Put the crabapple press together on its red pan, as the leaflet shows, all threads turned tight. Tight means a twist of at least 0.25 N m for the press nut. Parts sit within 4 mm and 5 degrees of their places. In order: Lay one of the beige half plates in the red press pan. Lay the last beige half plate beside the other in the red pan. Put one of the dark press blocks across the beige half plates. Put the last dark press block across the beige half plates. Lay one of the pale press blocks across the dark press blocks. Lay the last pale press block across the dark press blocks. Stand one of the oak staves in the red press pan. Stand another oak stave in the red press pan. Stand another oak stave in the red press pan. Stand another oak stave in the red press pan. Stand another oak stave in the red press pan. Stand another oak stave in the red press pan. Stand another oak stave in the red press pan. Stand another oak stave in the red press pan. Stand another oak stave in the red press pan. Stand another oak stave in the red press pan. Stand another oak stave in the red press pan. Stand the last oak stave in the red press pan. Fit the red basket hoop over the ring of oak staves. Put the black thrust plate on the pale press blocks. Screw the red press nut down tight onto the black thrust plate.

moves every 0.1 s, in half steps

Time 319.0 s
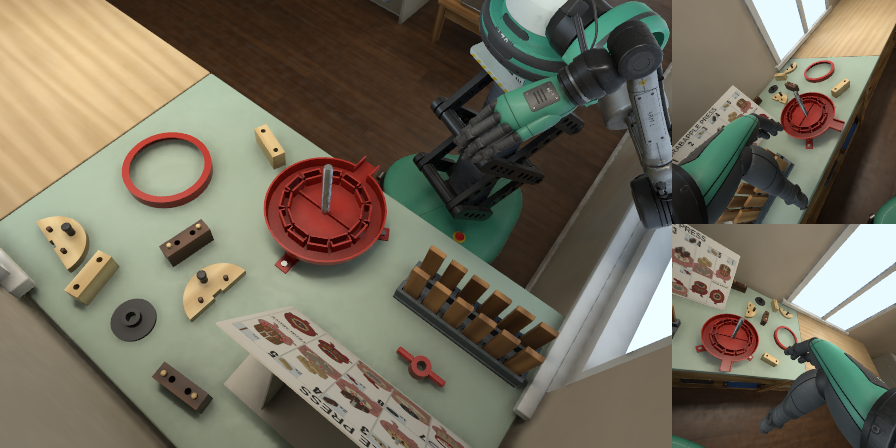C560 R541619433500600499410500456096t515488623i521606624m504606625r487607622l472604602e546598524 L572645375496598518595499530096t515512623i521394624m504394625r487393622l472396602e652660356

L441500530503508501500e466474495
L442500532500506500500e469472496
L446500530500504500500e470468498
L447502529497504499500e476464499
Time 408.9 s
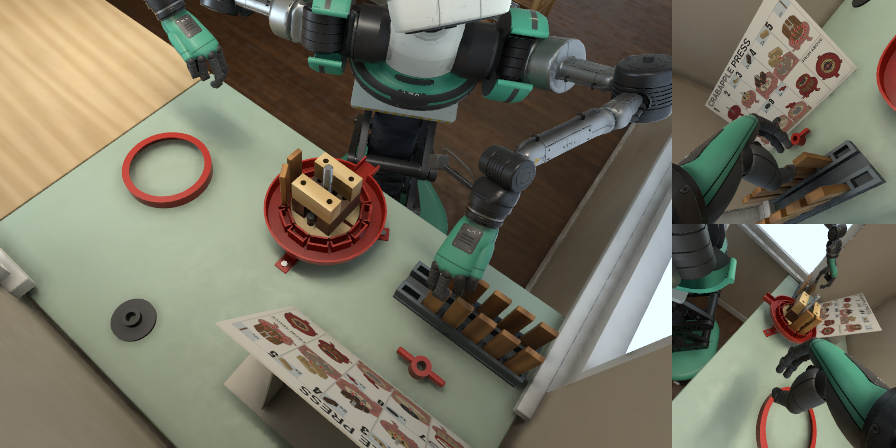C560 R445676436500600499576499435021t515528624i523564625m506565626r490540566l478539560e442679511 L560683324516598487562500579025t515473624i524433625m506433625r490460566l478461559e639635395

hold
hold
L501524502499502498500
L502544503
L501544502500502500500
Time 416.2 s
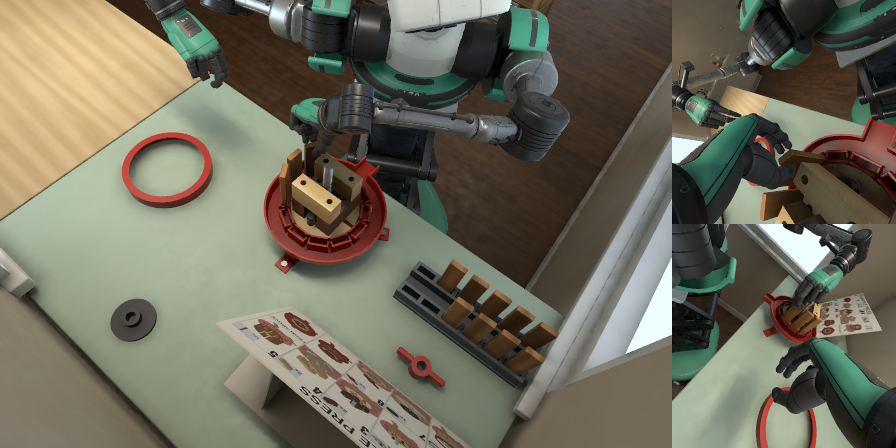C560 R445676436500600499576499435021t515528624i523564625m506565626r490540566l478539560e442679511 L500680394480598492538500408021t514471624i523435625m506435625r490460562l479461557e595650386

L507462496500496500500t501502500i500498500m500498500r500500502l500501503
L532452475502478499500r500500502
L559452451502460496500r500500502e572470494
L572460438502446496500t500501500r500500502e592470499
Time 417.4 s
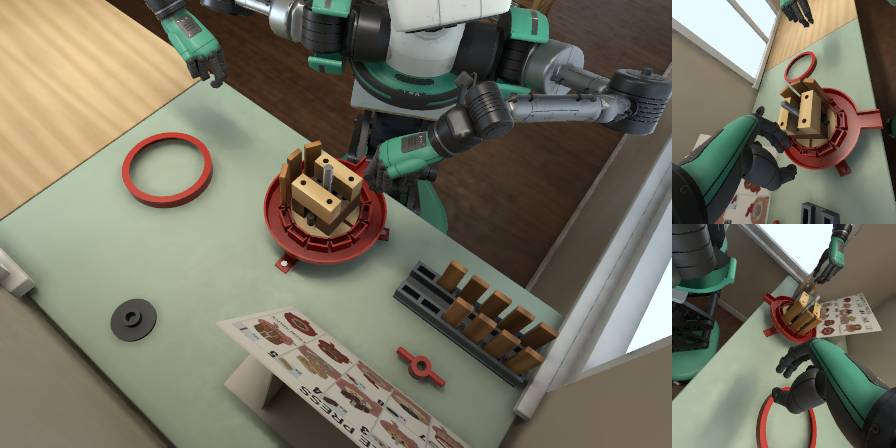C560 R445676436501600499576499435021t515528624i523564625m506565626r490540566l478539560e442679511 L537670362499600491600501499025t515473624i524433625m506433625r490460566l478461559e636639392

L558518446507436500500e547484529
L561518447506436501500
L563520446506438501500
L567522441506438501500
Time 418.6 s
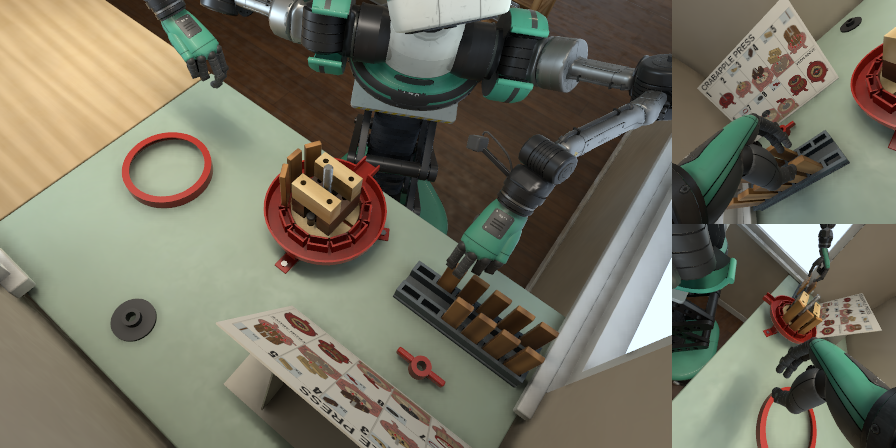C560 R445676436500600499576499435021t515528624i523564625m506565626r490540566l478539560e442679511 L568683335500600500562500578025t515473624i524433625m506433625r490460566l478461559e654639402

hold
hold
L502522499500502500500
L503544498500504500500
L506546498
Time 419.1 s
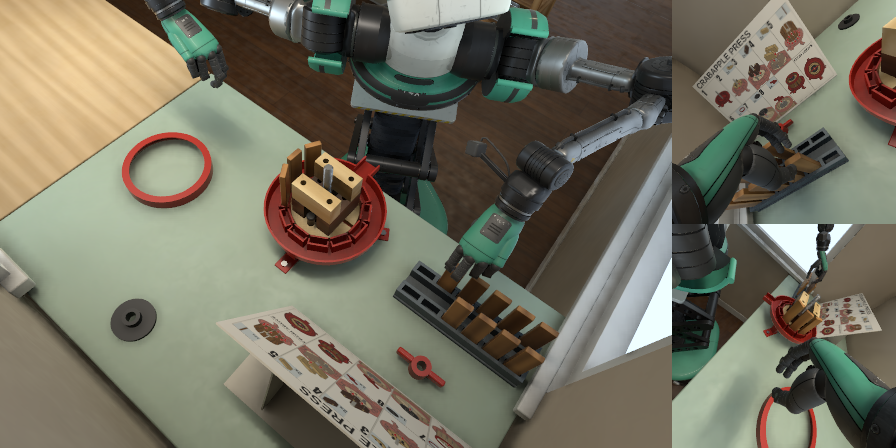C560 R445676436500600499576499435021t515528624i523564625m506565626r490540566l478539560e442679511 L569687335500600500563500578025t515473624i524433625m506433625r490460566l478461559e655641401

L503532501t500497500i500502500m500503500e502504499
L500516500t500495500i500504500m500505500
L498504501t500495500i500504500m500505500
Lt500495500i500504500m500506500
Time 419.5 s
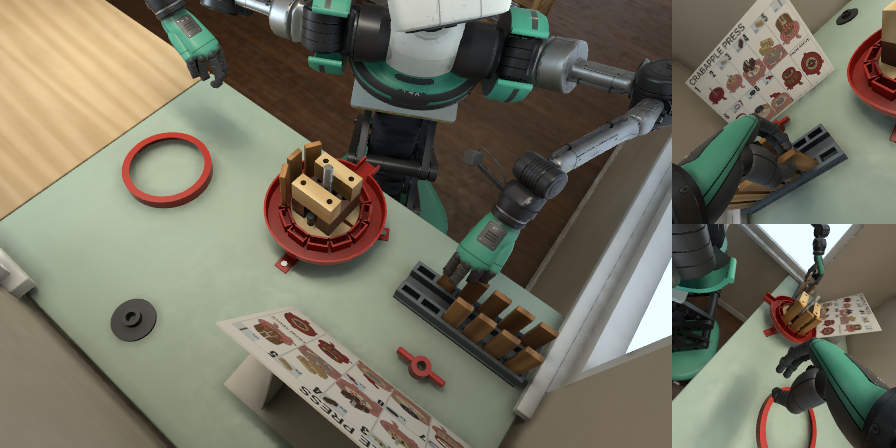C560 R445676436500600499576499435021t515528624i523564625m506565626r490540566l478539560e442679511 L569692335500600500564500577017t515469624i524437625m506438626r490460566l478461559e655642401

Lt500496500i500504500m500506500
Lt500496500i500504500m500506500
Li500504500m500503500
Lt500500499i500505500m500500499
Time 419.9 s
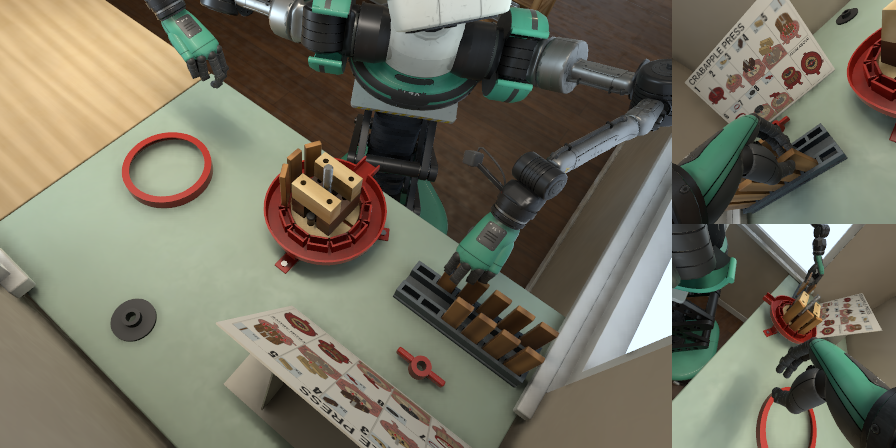C560 R445676436500600499576499435021t515528624i523564625m506565626r490540566l478539560e442679511 L569693335500600500564500577010t515466625i524441625m506443626r490460566l478461559e655642401

Lt500497499i500501500m500503499
Lt500490497i499502499m500506498r500500499
Lt501484495i499504498m499508497r500500497l501499498
Lt502482494i499507497m499509496l501499497
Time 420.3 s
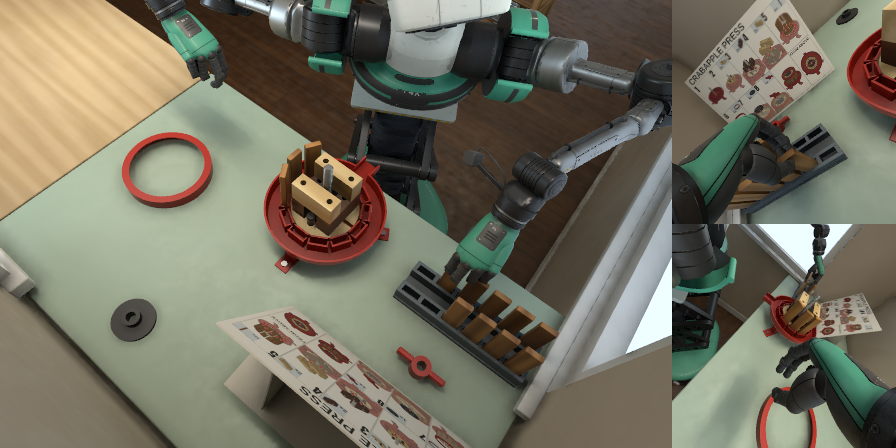C560 R445676436500600499576499435021t515528624i523564625m506565626r490540566l478539560e442679511 L569693335500600500564500577008t515465624i523442625m507443626r490460565l479461559e655642401

L500496500r500500497
L500478500r500500497l501500498
L496456500r500500497l500500498
L470438505500504500500r500500497l500500498
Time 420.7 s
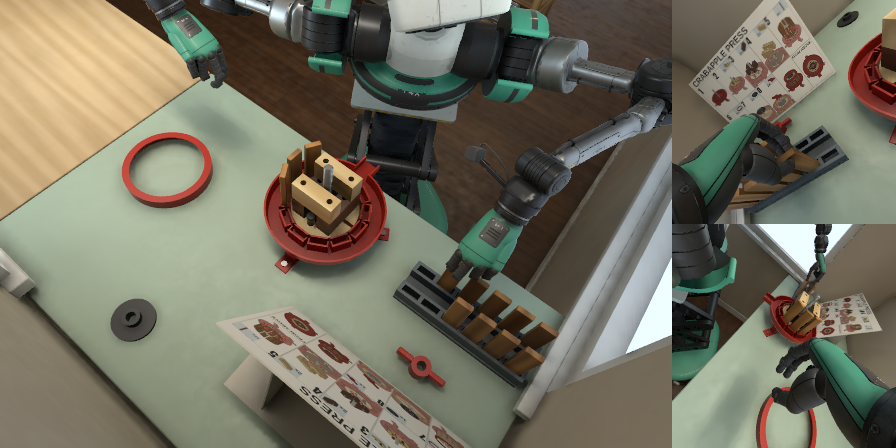C560 R445676436500600499576499435021t515528624i523564625m506565626r490540566l478539560e442679511 L569688335500600500564500577007t515465624i524442625m506444626r490460561l479460555e655641401

L436430508502508499500
L404438509502512499500t501483495r500499497l500499498e425462475
L384452512500516500500e411466472
L378458514498520501500e403476471
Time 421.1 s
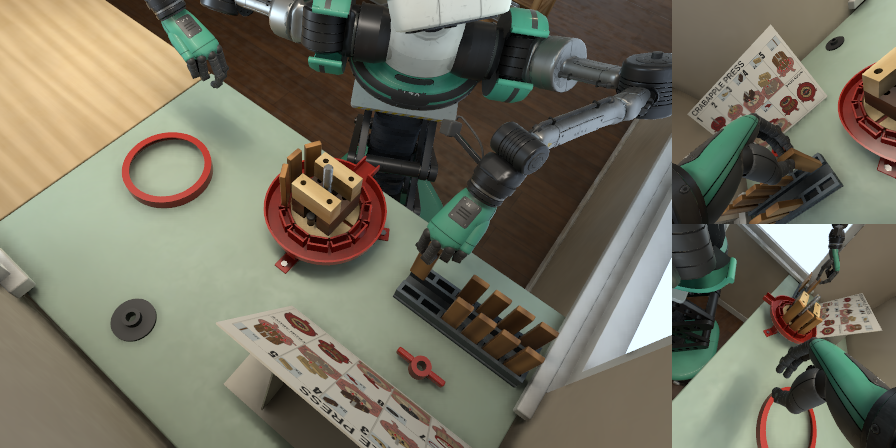C560 R445676436500600499576499435021t515528624i523564625m506565626r490540566l478539560e442679511 L550675337500600501570499571007t515465625i524442625m506443626r490459558l478459553e640634396

L378460514500522500500r500499499l500499498e397486473
L378460514500524500500e393494478
L378460516498524501500e392498486
L378470528498524501500t501484494r500499499e391502493
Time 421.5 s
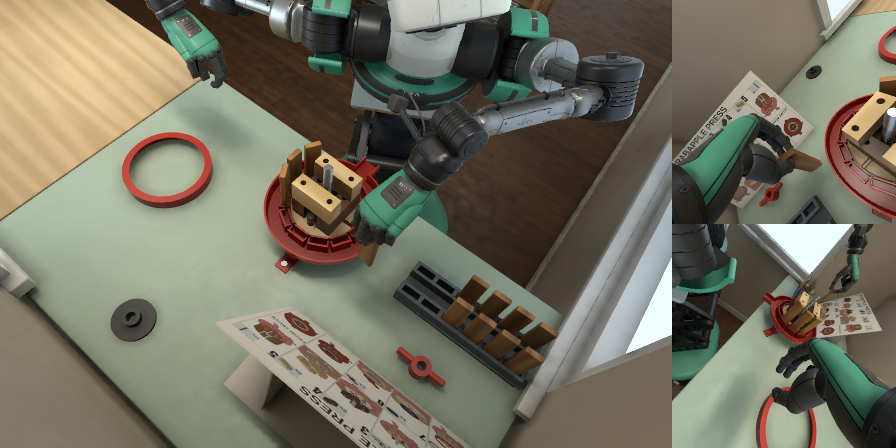C560 R445676436500600499576499435021t515528624i523564625m506565626r490540566l478539560e442679511 L523666339501600500582499558007t515465625i524442625m506443626r490459557l478459551e616632392

L381478540499524503500e397504502
L389494557499522503500e413506508
L399510572498520501500e427506511
L417524582498518501500e450502511
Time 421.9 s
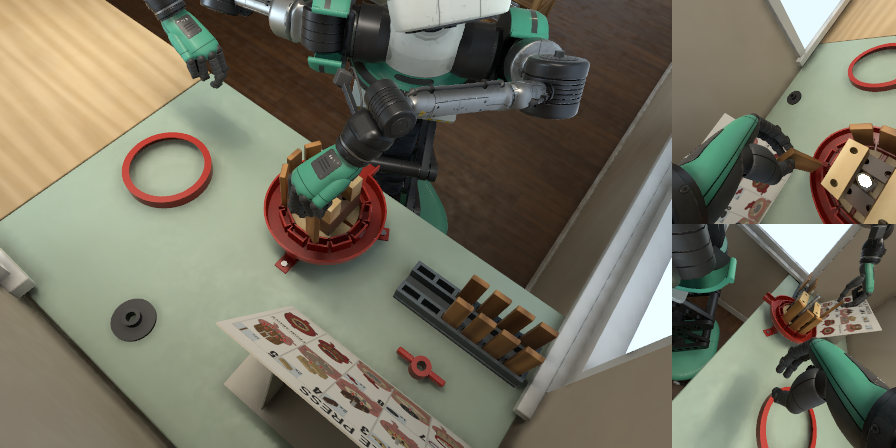C560 R445676436500600499576499435021t515528624i523564625m506565626r490540566l478539560e442679511 L498665351501600500590499543007t515465624i524442625m506443626r490458556l478459551e596633393

L438532585500516500500e473512503
L461530565501510502500e488516496
L478520540
L490508521
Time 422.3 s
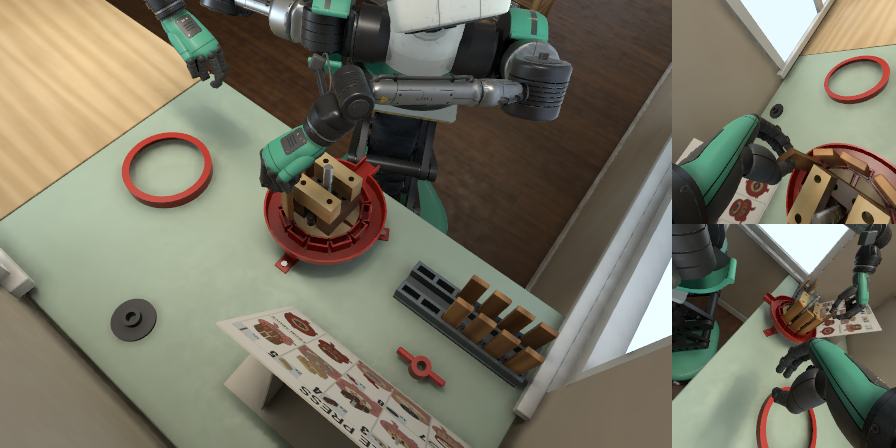C560 R445676436500600499576499435021t515528624i523564625m506565626r490540566l478539560e442679511 L488671365500600500593500536007t516465624i524442625m506443626r490458556l478459551e592635393

L495502510
hold
L501500502
hold
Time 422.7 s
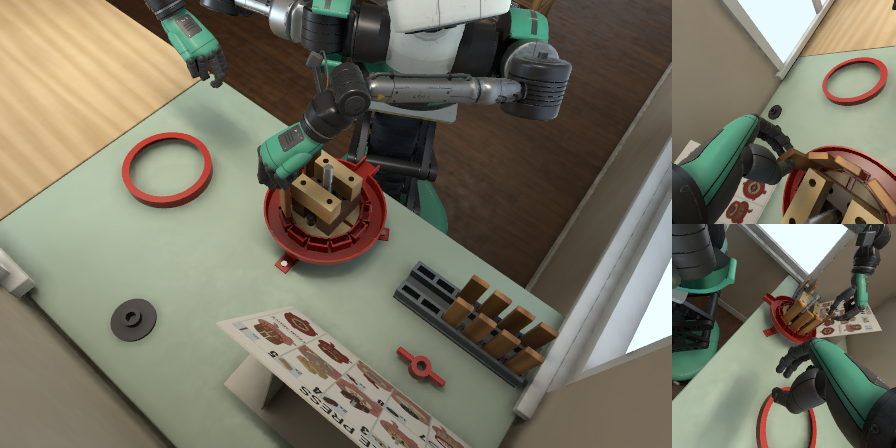C560 R445676436500600499576499435021t515528624i523564625m506565626r490540566l478539560e442679511 L487671367500600500593500536007t516465624i524442625m506443626r490458556l478459551e591635394

hold
hold
L503506498496508500500
L504512495493514500500
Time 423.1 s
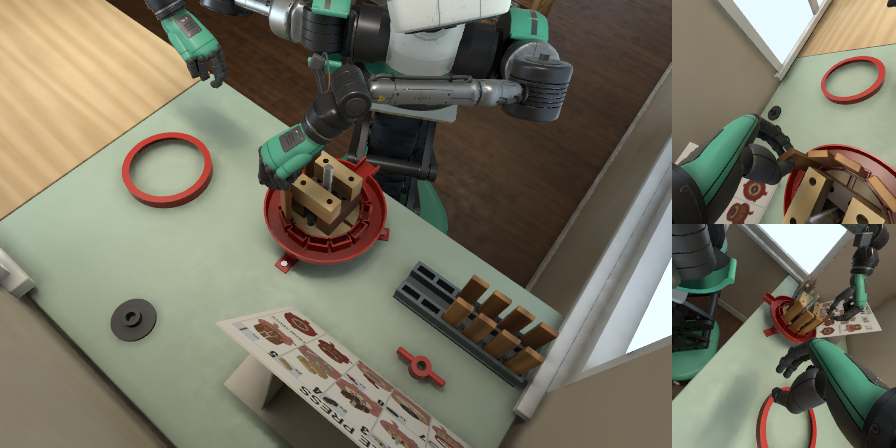C560 R445676436501600499576499435021t515528624i523564625m506565626r490540566l478539560e442679511 L488672366500600498595501532007t516465624i524442625m506443626r490458556l478459551e592635393

L502514496496510500500
L502514499
L500516500
L500518500
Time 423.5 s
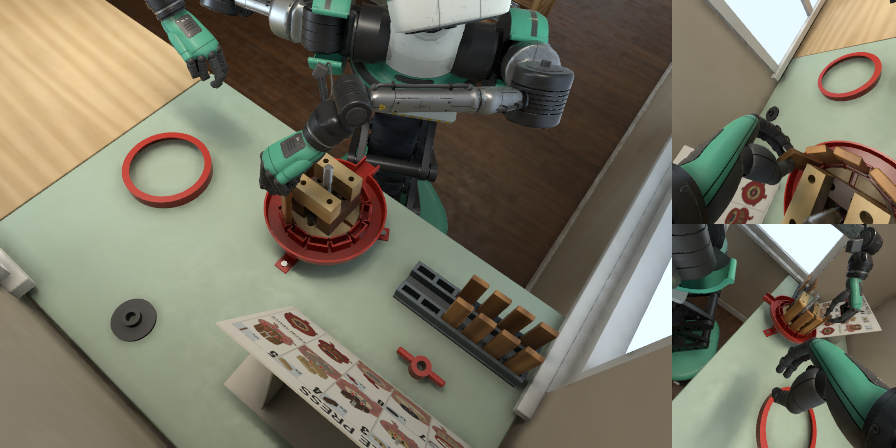C560 R445676436500600499576499435021t515528624i523564625m506565626r490540566l478539560e442679511 L488675366500600497596501529007t516465624i524442625m506443626r490458556l478459551e593637392

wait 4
L501500502
hold
hold
hold
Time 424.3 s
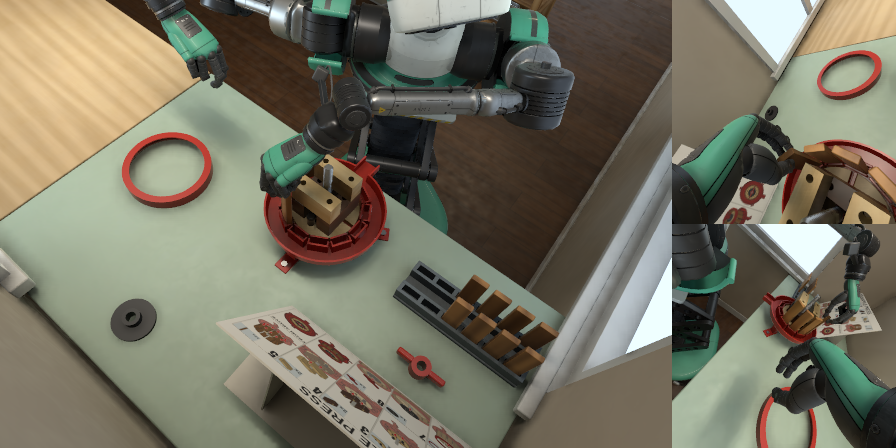C560 R445676436500600499576499435021t515528624i523564625m506565626r490540566l478539560e442679511 L488677366500600497596501530007t516465624i524442625m506443626r490458556l478459551e593638391

L500512500
L500524500t500488496i499505498m500507497r500499500
L500520500t500496499i500502499m500502499
Lt500501500i500499500m500499500r500501500
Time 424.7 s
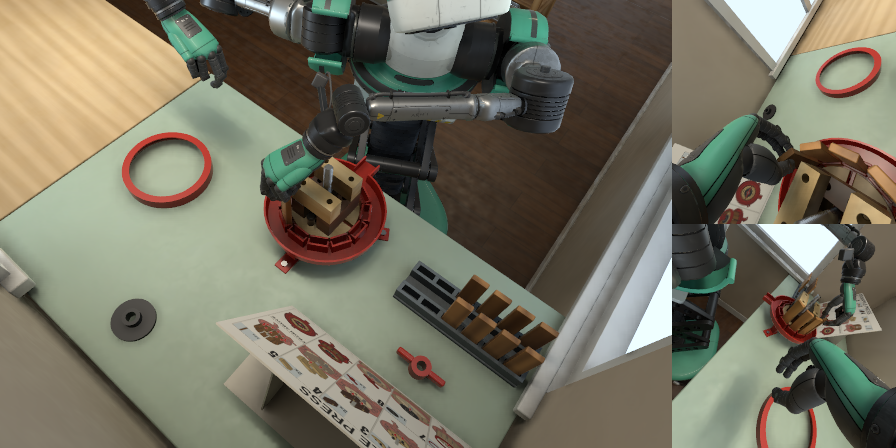C560 R445676436500600499576499435021t515528624i523564625m506565626r490540566l478539560e442679511 L488680366500600497596501529008t515465625i524442625m507443626r490457556l478458551e593639391

Lt500501500i500499500r500501500
Lt500502500i500498500m500498500
Lt500502500i500497500m500498500
Lt500505499i500494500m500493499r500500501l500501501
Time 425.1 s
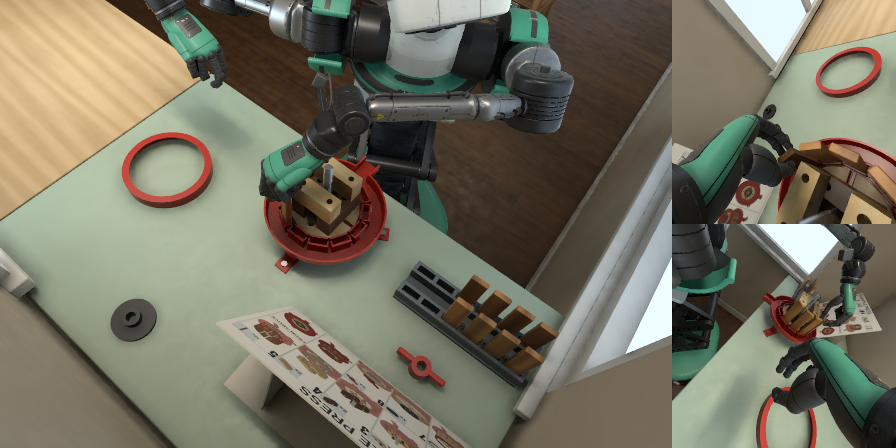C560 R445676436500600499576499435021t515528624i523564625m506565626r490540566l478539560e442679511 L488681366500600497596501530014t515468625i524438625m507440626r490458556l478459551e593639391

Li500496500r500502503
Lt500503500r500501506l500501504
hold
L500496500r500500503l501501506
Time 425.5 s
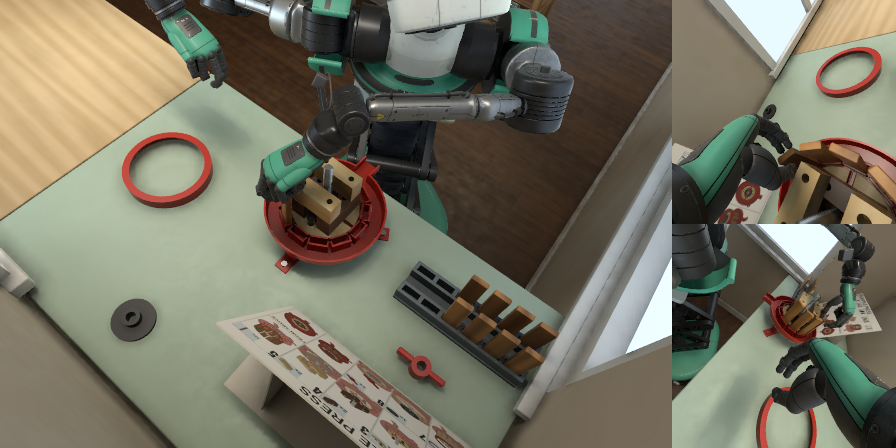C560 R445676436500600499576499435021t515528624i523564625m506565626r490540566l478539560e442679511 L488680366500600497596501530022t515472624i524435625m507435625r490459562l478460555e593639391

L500478500r500500502
L508460497t500502500i500498500m500498500r500500502l501501504
L544460479501494502500r500500502e538480500
L580470458504486502500t500501500r500500502e571482493
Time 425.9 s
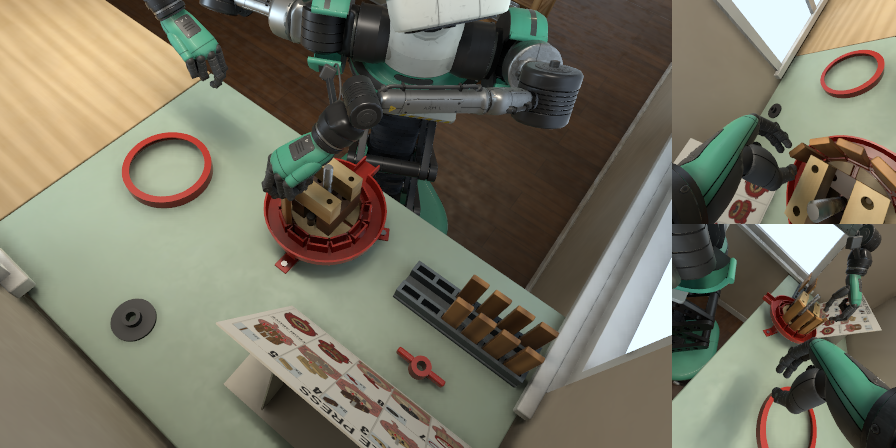C560 R444676436501600499576499435021t515528624i523564625m506565626r490540566l478539560e442679511 L494673363499600497594502533025t515473624i524434625m507433625r491460565l479461559e596637391

L605478445507482503500e590494488
L612486441508480502500e592500491
L612488438509476504500e590502497
L611492439509474504500e589508502
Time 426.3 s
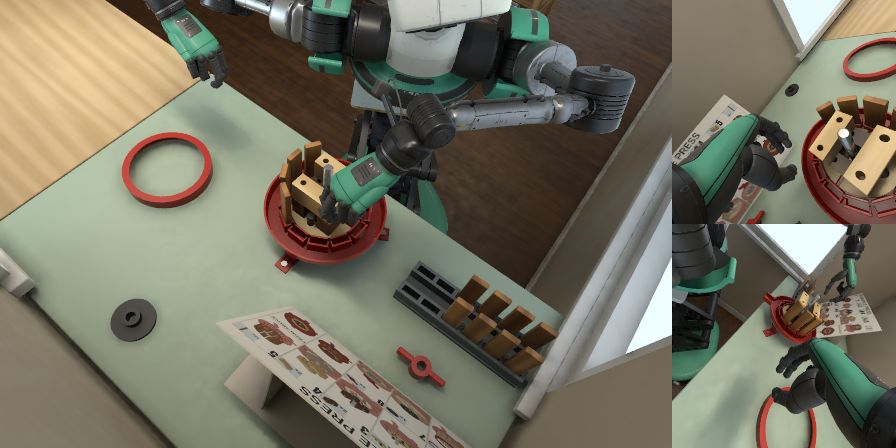C560 R445676436501600499576499435021t515528624i523564625m506565626r490540566l478539560e442679511 L518670350496600503588502548026t515473624i524433625m507433625r491460565l479461560e617636389

L609500437509474504500e578514503
L609504433509474504500e574516508
L608510431510474505500e566520507
L605516431509474506500e562524508
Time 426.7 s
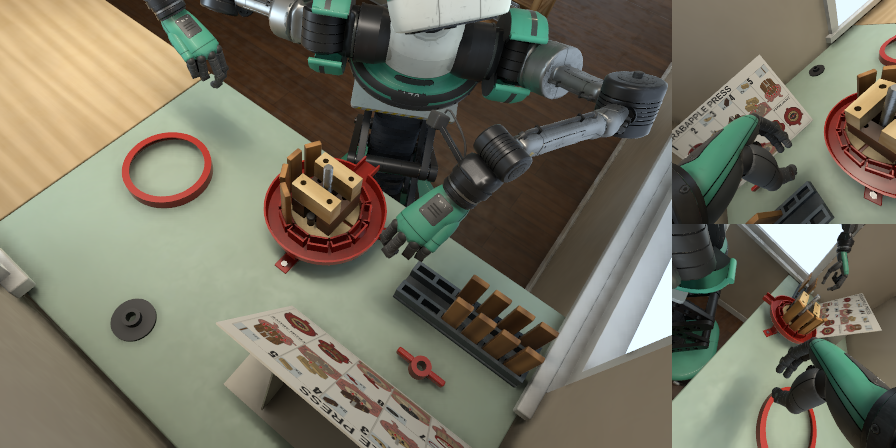C560 R445676436501600499576499435021t515528624i523564625m506565626r490540566l478539560e442679511 L539672338491599509578501563026t515473624i524433625m507433625r491460565l479461560e633640391

L601522428509476506500e552526507
L599524428506478506500e546526509
L595528430505480504500e537528505
L588526437505484504500e528526503
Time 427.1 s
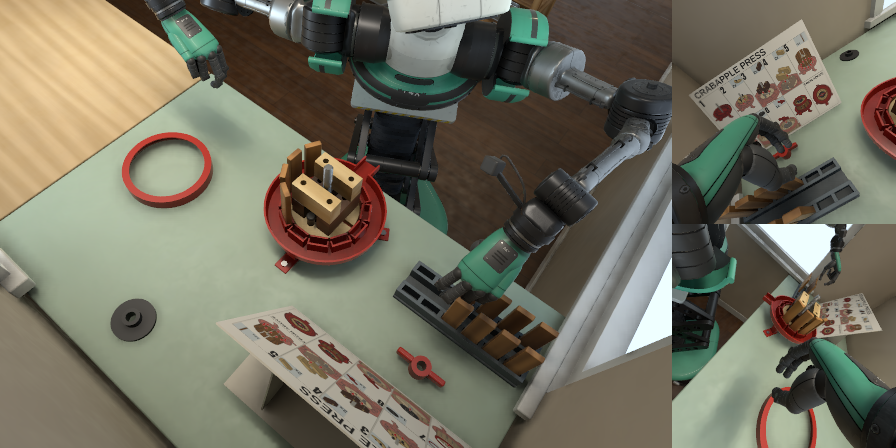C560 R445676436500600499576499435021t515528624i523564625m506565626r490540566l478539560e442679511 L563678321484598512565501576026t515473624i524433625m507433625r491460565l479461560e644646392

L559526458504490502500e518520503
L528524480e510514501
L509516492e503504501
L503508498e502504499
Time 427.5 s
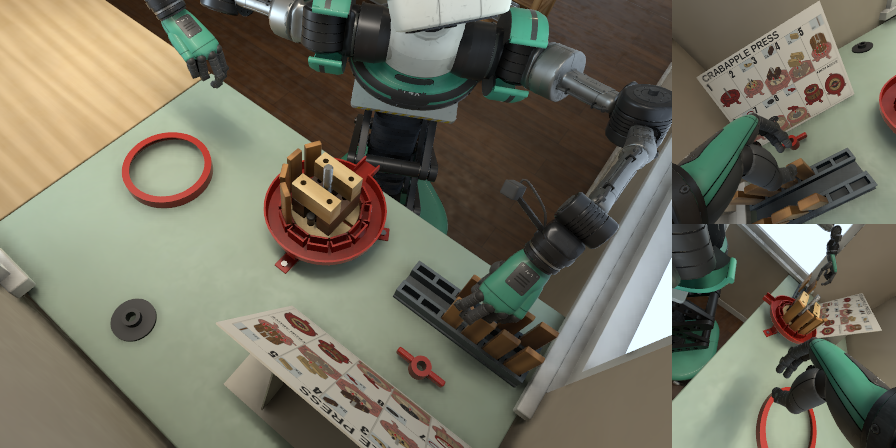C560 R445676436500600499576499435021t515528624i523564625m506565626r490540566l478539560e442679511 L569683316483598513563500578026t515473624i524433625m507433625r491460565l479461560e646649392

Le501500502
hold
hold
hold
hold
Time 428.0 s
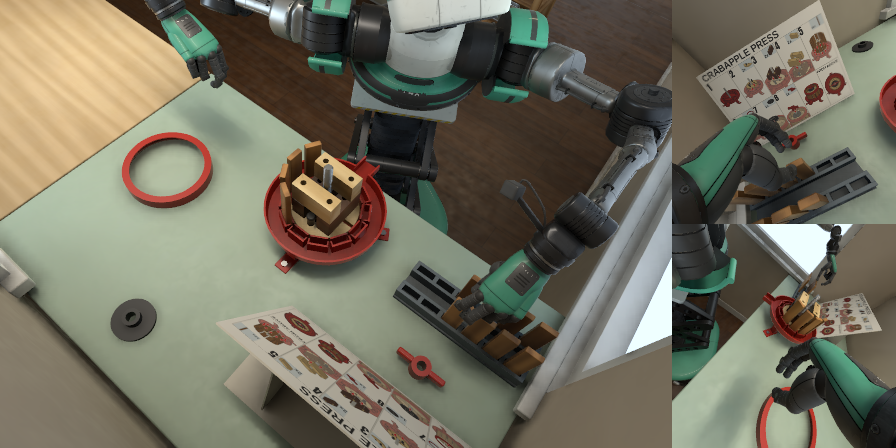C560 R445676436500600499576499435021t515528624i523564625m506565626r490540566l478539560e442679511 L569683316484598513563500578026t515473624i524433625m507433625r491460565l479461560e646649392

L502522503
L503542505
L504544502
L503532501t500497500i500502500m500503500
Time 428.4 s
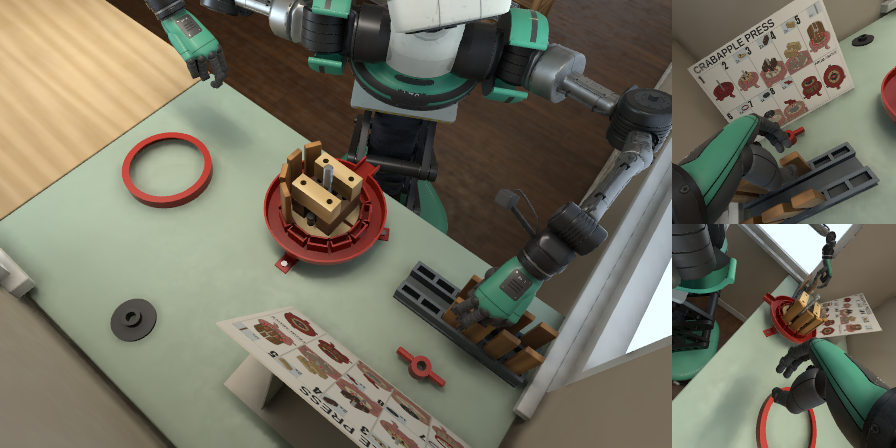C560 R445676436500600499576499435021t515528624i523564625m506565626r490540566l478539560e442679511 L570691317484598513563500578025t515473624i524433625m507433625r491460565l479461560e648652392

L500516500t500495500i500504500m500505500
Lt500495500m500505500
Lt500495500i500504500m500505500
Lt500496500i500504500m500505500
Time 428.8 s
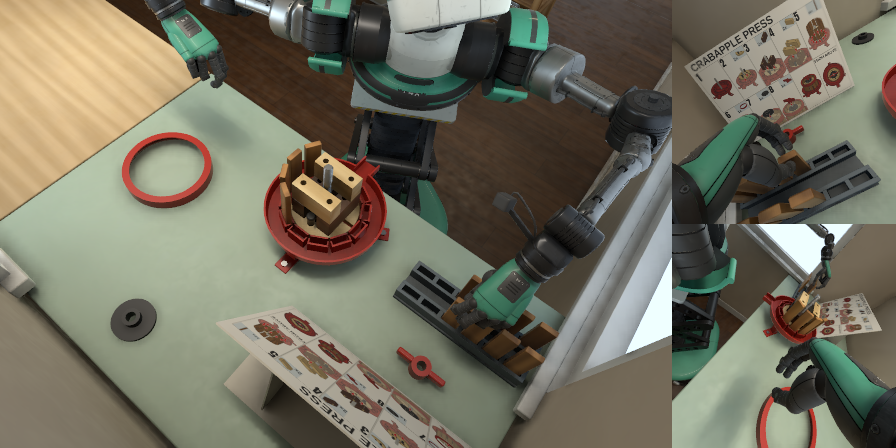C560 R445676436500600499576499435021t515528624i523564625m506565626r490540566l478539560e442679511 L570692317484598513563500578014t515467624i524438625m507439625r491460565l479461560e648653392

Lt500496500i500504500m500505500
Lt500496500i500504500m500505500
Lt499500500i499505500m500501500
Lt500496499i499501500m499502499
